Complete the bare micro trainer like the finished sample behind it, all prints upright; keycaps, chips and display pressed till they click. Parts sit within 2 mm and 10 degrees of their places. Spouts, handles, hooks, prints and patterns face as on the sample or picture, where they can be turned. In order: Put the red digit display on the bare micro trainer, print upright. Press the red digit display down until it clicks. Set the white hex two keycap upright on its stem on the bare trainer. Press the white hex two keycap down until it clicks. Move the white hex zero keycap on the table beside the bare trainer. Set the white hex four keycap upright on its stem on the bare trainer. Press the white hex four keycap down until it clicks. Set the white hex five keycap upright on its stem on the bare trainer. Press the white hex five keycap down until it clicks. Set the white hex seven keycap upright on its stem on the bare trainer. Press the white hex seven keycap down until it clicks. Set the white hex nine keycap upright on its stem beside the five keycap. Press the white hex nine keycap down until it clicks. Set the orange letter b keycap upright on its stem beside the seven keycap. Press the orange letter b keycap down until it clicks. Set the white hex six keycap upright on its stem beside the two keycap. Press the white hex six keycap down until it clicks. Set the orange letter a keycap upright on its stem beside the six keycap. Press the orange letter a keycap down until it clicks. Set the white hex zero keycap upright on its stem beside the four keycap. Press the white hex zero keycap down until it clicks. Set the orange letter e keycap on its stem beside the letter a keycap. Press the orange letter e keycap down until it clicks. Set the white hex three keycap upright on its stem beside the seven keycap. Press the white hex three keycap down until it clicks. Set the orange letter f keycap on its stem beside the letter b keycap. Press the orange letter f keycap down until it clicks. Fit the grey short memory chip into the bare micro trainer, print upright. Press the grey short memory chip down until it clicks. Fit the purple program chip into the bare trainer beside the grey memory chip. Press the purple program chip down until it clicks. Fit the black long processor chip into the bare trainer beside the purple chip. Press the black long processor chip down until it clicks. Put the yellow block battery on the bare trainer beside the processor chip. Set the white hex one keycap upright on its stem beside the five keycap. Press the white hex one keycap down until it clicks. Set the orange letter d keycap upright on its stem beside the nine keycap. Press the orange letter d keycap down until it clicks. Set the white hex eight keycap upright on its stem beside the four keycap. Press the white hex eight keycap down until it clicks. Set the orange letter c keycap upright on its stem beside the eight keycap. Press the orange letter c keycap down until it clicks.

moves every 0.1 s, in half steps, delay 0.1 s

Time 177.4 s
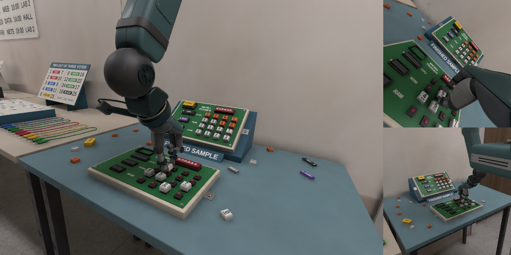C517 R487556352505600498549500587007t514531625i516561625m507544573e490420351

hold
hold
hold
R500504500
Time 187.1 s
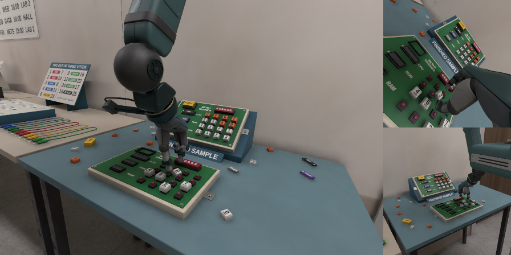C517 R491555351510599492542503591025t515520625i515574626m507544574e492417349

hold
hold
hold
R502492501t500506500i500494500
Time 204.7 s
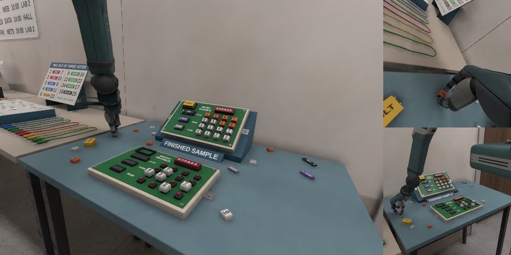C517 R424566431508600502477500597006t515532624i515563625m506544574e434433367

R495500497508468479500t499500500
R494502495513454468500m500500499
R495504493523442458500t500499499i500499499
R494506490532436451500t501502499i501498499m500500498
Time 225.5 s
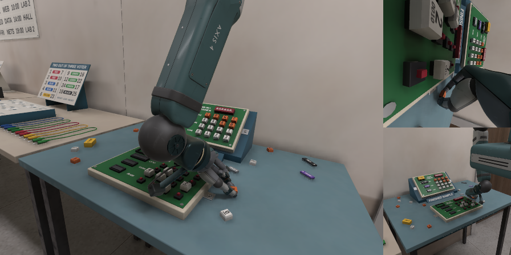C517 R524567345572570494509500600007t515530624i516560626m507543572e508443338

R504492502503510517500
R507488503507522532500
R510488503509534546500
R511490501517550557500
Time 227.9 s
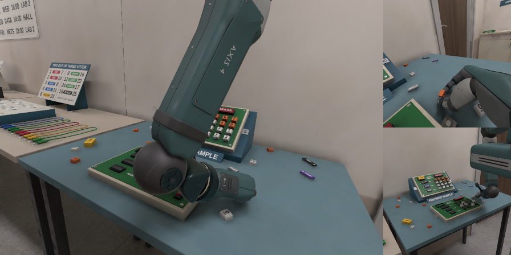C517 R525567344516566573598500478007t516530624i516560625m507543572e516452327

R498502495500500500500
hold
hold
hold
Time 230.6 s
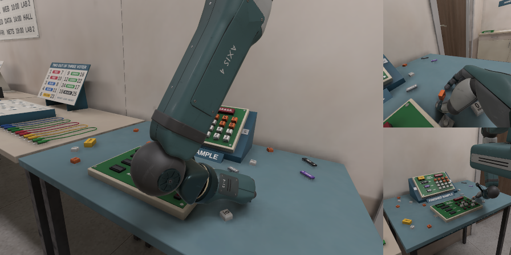C517 R525567342517567572597500477021t516522624i515572626m507543574e516453326

R497492492t499501500
R496482485500504500500
R495472478
R495468478500506500500
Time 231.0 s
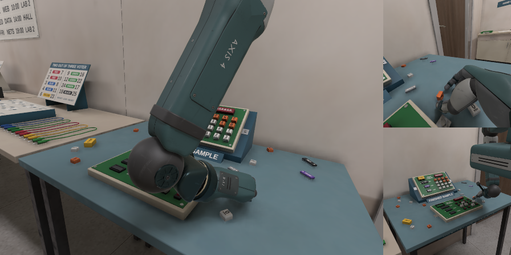C517 R524565340518567572597500476020t515523624i515571626m507543574e517451325

R496478485
Rt500499500
hold
hold
R498488504498498499500
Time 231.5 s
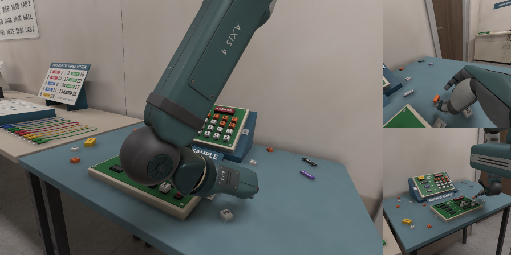C517 R524561338519567572597500474020t515522624i515571626m507543574e518448324

R498476508494494499500
R498474513477484498500
R500480513457470497500
R501488516439454497500
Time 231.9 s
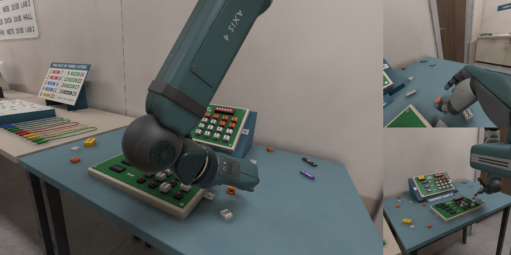C517 R523558339516572568598498479020t515522624i515571626m507543574e518442325

R502492519429440499500
R499494520425430500500
R499496520427424500500
R499498520433420501500
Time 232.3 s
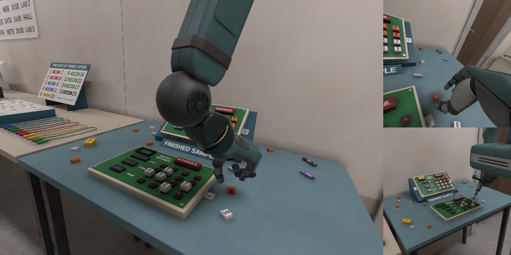C517 R523557340498595531598496520020t515522624i515571626m507543574e515423327

R498500519438420504500
R495512520454432504500
R494526522470450503500
R493536514484472501500
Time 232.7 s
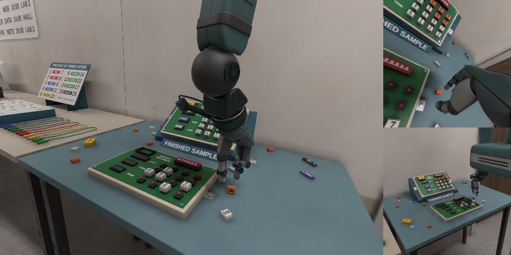C517 R523557342492599489577513562020t515522624i515571626m507543574e510413330

R497532505
R498520499
R499506497
R496500494
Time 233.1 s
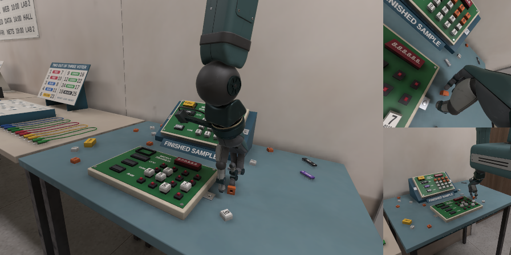C517 R522563344494597478565520573020t515522624i515571626m507543574e510418332

R497498492500502500500
R497498492
R498496490500502500500
R496496489500502500500
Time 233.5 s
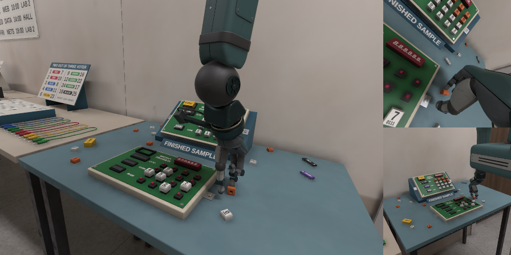C517 R521563343494597478566520573020t515522624i515571626m507543574e510418332

R496496489
R496498489500502500500
R498498490
R501494494
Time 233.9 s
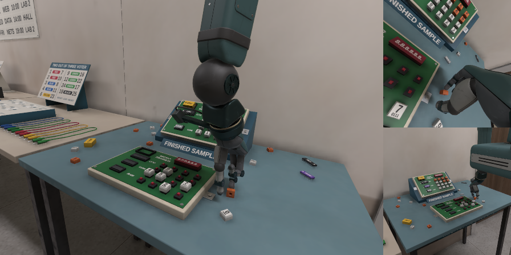C517 R521563341494597478566520572020t515522624i515571626m507543574e511417331

R501486498500502500500
R500480500503502499500
R503478499504504495500
R509486500513508486500
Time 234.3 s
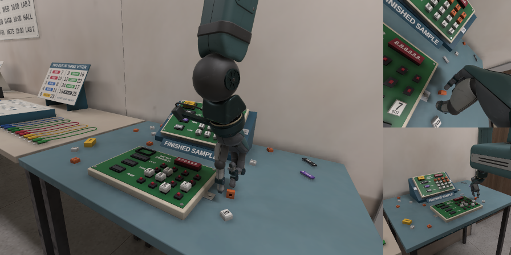C517 R521560340494598479567520571020t515522624i515571626m507543574e510415330

R514498502520512481500
R511506501519512483500
R507504499515508487500
R504502500508504493500
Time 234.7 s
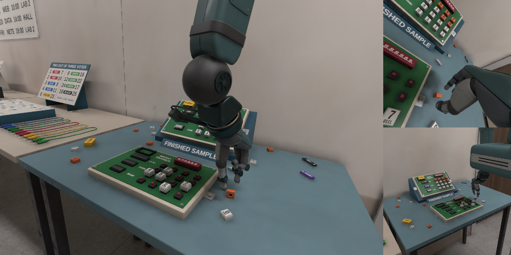C517 R523559340503599490573505568020t515522624i515571626m507543574e512417329

hold
hold
hold
R497498496496500503500
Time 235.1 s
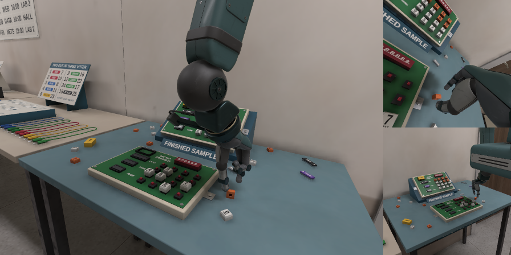C517 R524559341506600493575500566020t515522624i515571626m507543574e512419329

R495498493493498505500
R490496489489496510500
R485496484485494513500
R482500482484492515500
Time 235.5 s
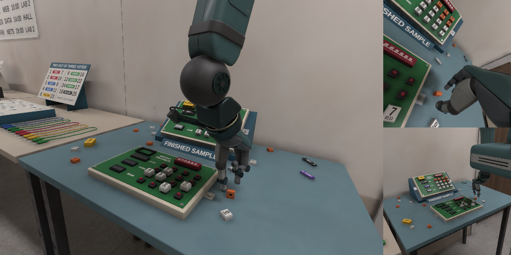C517 R522559339501599488573507568020t515522624i515571626m507543574e512417329

R484504483485492513500
R491508491491496509500
R497508496496498505500
R500508500
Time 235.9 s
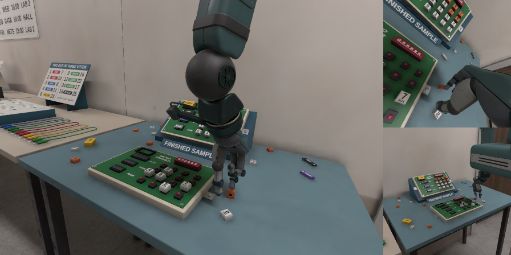C517 R519559336495598480569518570020t515522624i515571626m507543574e512415328

R500506500
R500504500
R500504500
hold
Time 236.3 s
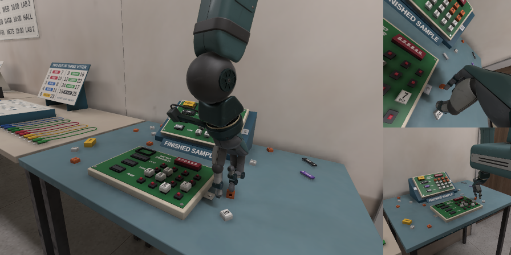C517 R519561336494598479569519570020t515522624i515570626m507543574e512416328

Ri500501500
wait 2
R499502497i500502500
R498502495
R498502495500502500500
R499502493
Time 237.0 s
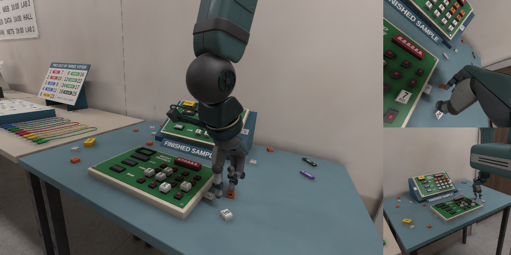C517 R519561335495598479569519570020t515522624i515571625m507543574e512416328

R497504492
R497504492500502500500
R497506492
R497506492
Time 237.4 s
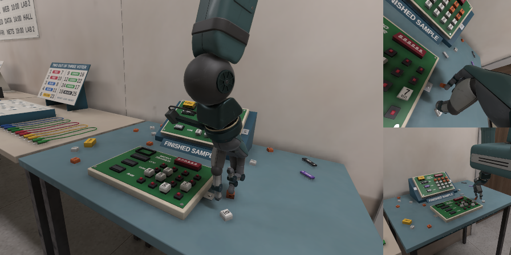C517 R519561334494598480570518569020t515522624i515571625m507543574e513416328

R497504492499502502500
R498502495i499503501
R500498496
R501492498501500498500
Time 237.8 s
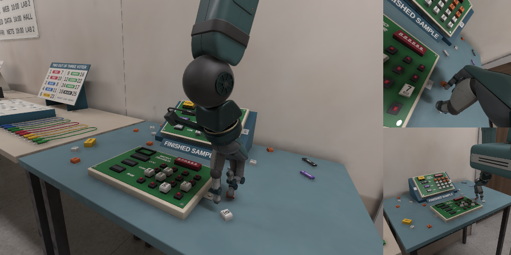C517 R518562333494598480571519568021t515522624i515572625m507543574e513417327

R505484504504502495500i500499500
R510482511509504491500
R516488519516506485500i501498499
R517498519517508484500
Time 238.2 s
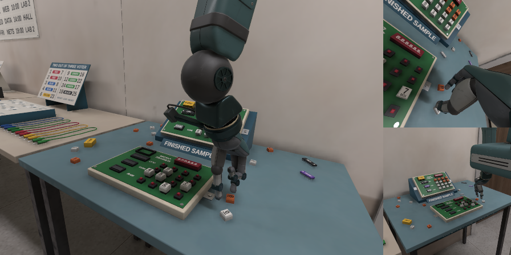C517 R519559333496598482572515567021t515522624i515573626m507543574e513415327

R515502516515506487500
R510502511511504492500
hold
hold
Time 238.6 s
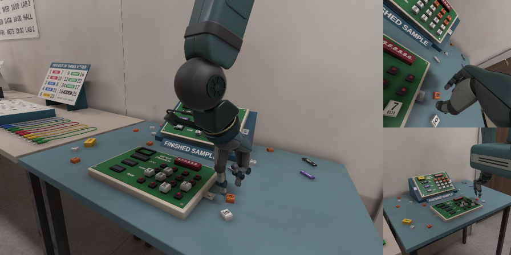C517 R522559337505600492576501565020t515522624i515571625m507543574e513419328

R500500500501500498500
hold
hold
R501494498504506502500t500504500i500497500
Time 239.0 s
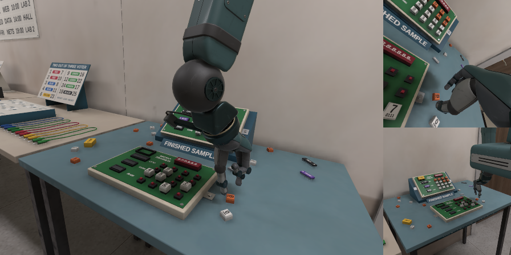C517 R523559337506600493576500565020t515522624i515571625m507543574e513420328

R501490494510514503500t500502500i500499500m500500499
R499492488522530504500t500503500i500497500m499500500
R498498486535546506500i500499500
R498500481549560508500i500498500
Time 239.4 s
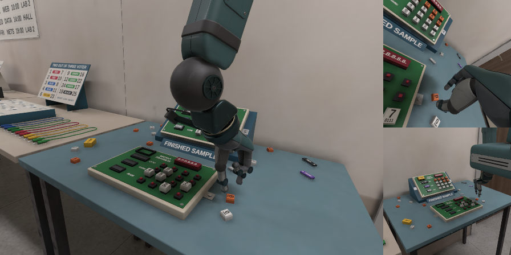C517 R522558337504600500583497556017t515524624i516570625m507543574e514420327

R497502479560568509500t500501500i500499500
R494504475568572510500t500499500i500501500
R493506477570568511500t500502500i500499500m500500499
R496504480564558511500
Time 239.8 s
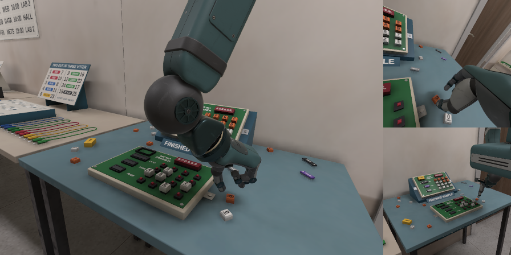C517 R522558334506593537599489510016t515525624i516569625m506543574e518431324

R496506485554544508500m500500498
R499512488535528506500t500499500i499501500m500500501
R499516493519516502500t500499500i499500500
R500512496508506502500
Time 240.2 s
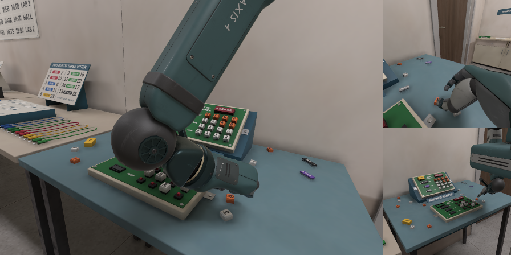C517 R521559332517574565597499476014t515527624i516568625m506543572e520444321

hold
R500500500500500500500
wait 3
R501504503
R500508504503500499500
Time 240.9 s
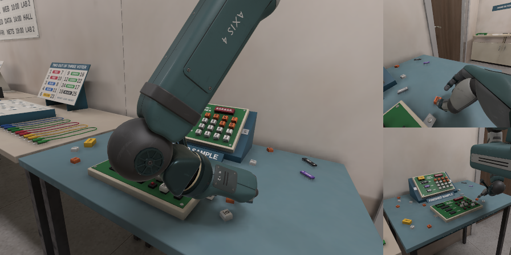C517 R521560332519572567596500473015t515526624i515568625m506543574e520446321

R503516508
R503522512503498499500
R504524515
R504524515503498499500
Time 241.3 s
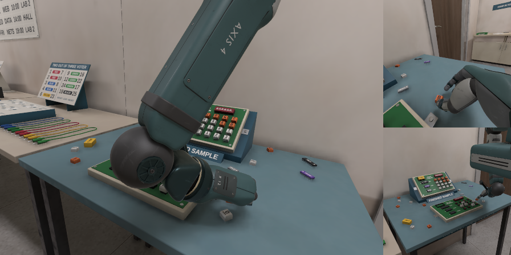C517 R522563333519570568596500473015t515526624i515568625m506543574e519449322

R503518512500498500500
R503512508500498500500
hold
hold
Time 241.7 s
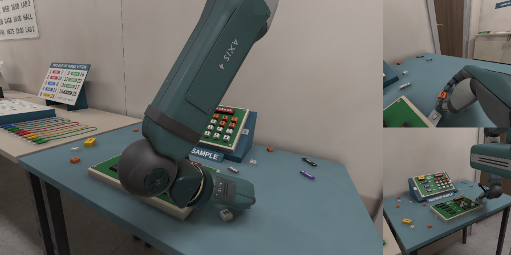C517 R522567336518570569597500475015t515526624i515568625m506543574e518452323

hold
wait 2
R500500500497498501500t499504500i500496500
R502498501496498500500
Rt499505500i500496500
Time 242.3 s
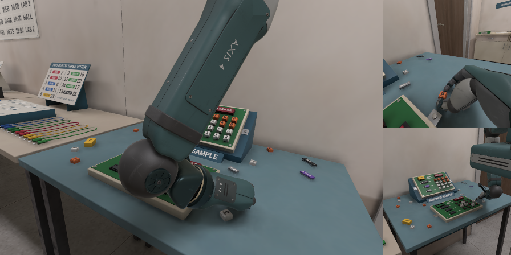C517 R522567336517571569597500475013t516527624i515567625m506543574e518452323

R500500500497498501500t500504500i500495500
R500500500490494502500t500504500
R503498504480488504500t500504500i501495500
R506498505464476505500t499500500i500499500
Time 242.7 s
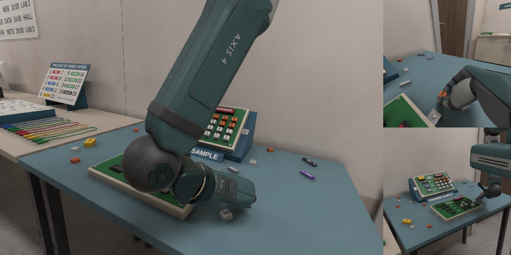C517 R522567336515574565598499478006t516532625i515562626m506543574e518450323

R505496507448462506500t499500499
R506496512435444502500i500499499m500501499
R503496512429428495500
R502498514432416485500
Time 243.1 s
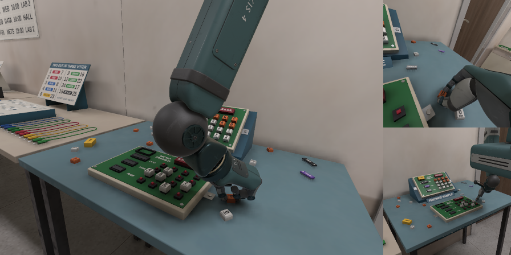C517 R523567337498594535600499509006t517532624i516562625m506544573e518436324

R498498513437412479500m500500499
R497498510449420473500
R494500508462432473500
R495500506473450478500
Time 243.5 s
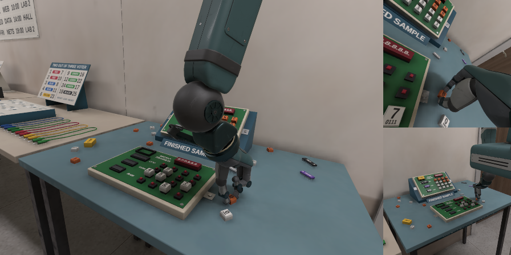C517 R523566337505600494578499563007t515531624i516562625m506544573e515427328

R496500505483468485500
R499500502493484492500t500501500
hold
hold
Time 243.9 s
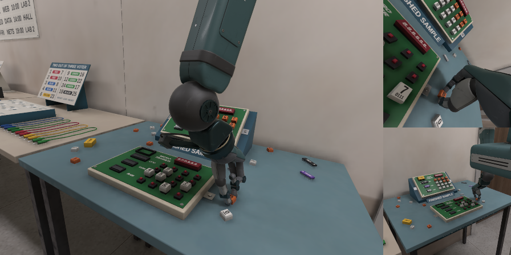C517 R523566337517598486563500577007t515531624i516562625m506544572e514428330

hold
R500500500500500500500
Rt500499500
Rt500498500i500502500
hold
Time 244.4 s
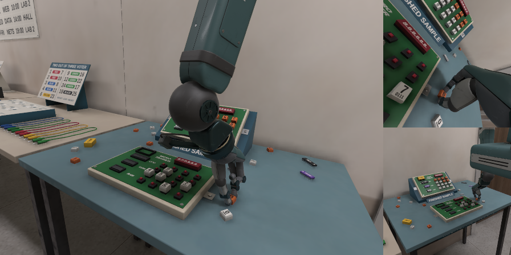C517 R523566337517598486563500577007t515531624i516562625m506544572e514428330

hold
Rt500499500i499502500m500500501
R500498500502502501500
R503496499503506504500t500499500i499502500
R503494499503508504500m500500501
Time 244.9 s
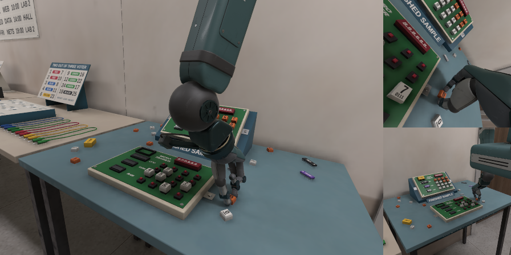C517 R523566337516598486564500577010t515529624i515564625m506544573e514428330

hold
hold
R500500500500500500500
hold
Rt500504500i500497500
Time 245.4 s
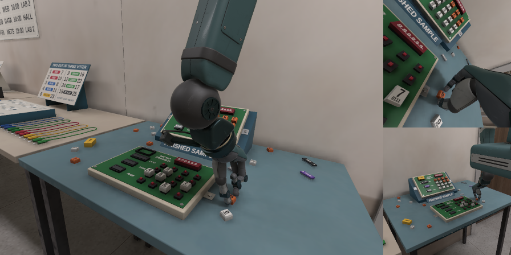C517 R523566337514598487566500575011t515528624i515565625m506544574e514427330

R500498500498498499500
Ri500497500
Rt500503500i500496500
Rt500503500
Ri500496500
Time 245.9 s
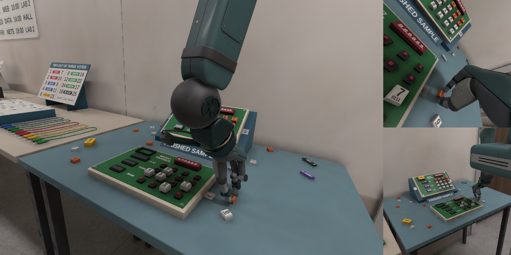C517 R523565337515598487566500576006t515532624i515562625m506544574e514426330

Rt500499500i500499500
Rt500499500m500500499
Ri500501500
Rt500502500i500499500
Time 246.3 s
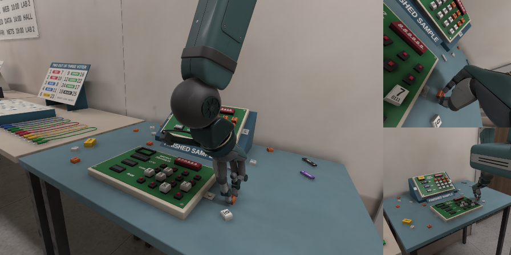C517 R523565337515598487566500576005t515532624i516560625m506544574e514426330

Rm500499499
R500498500
R500494500
R496482500500498500500
R488460503500496500500i500498499
R466444510500492500500t500502499
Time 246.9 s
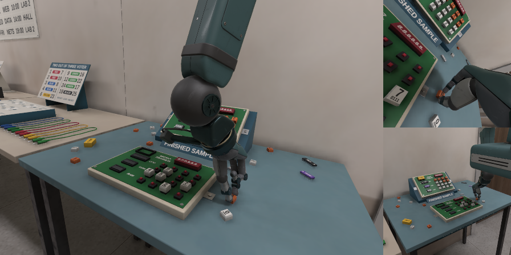C517 R523564337515598487565500576004t515533624i516560626m506543573e514425330

R436438518502486501500
R414452523503482504500i500499500
R407476527503480504500t500502500
R425502522503484504500
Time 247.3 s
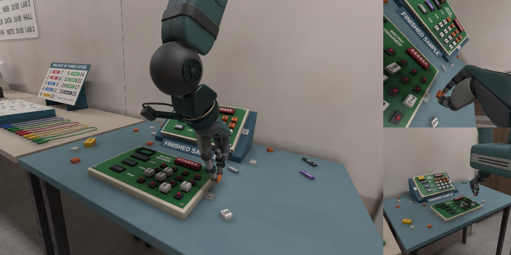C517 R514553340516598488560500580004t515533624i516559625m506543573e507414335

R456520514501490503500
R481524507
hold
hold
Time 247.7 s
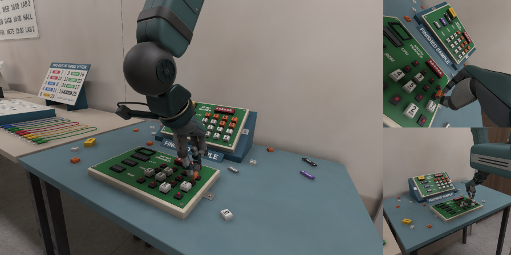C517 R502554343515599491552500585003t515533625i516560626m506543573e502418342

hold
hold
hold
R500504500
R500506500
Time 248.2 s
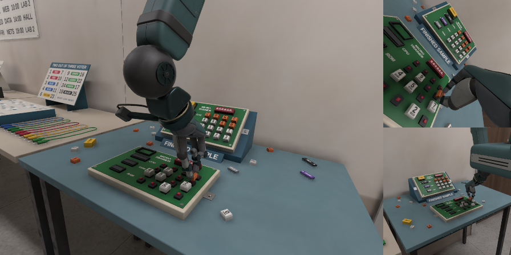C517 R501555343514599491552500586003t515533625i516560626m506543573e502419342

R499510502
R499512502
R500510500
hold
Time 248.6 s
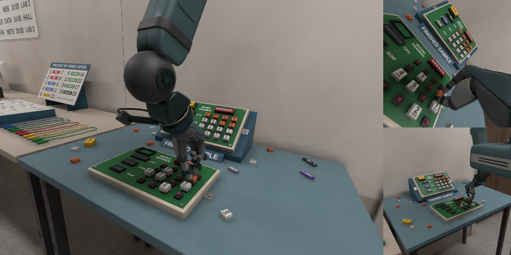C517 R501557344514599491552500586003t515533625i516560626m506543573e502421342

R500500500
hold
hold
Rt500501500i500499500
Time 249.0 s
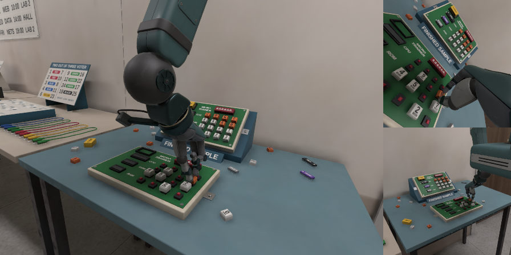C517 R501558344514599491552500586003t515533625i516560626m506543573e502421342

Rt500499500i500501500
Rt500496500i500503500
Rt500494500i499506500
Rt500488500i499512500m500500501
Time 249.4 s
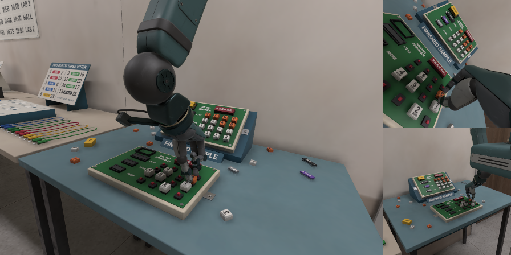C517 R501558344514599491552500586005t515532625i516561626m506543573e502421342

Rt500487500
R498500499500500500500t500486500i500506500m500500501
Rt500486501
R497502496t500486501m500500501
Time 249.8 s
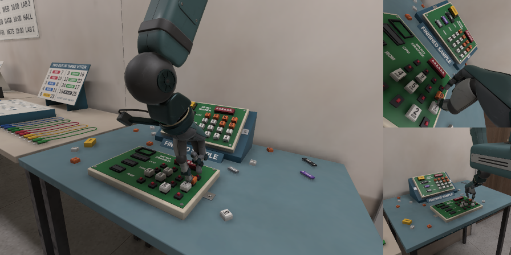C517 R502557344515599492552500586016t515527623i515572626m506543574e502421342

Rt501486501
R497502496t501485501
R497500496t501484502
R496494498
R496488498t500484502
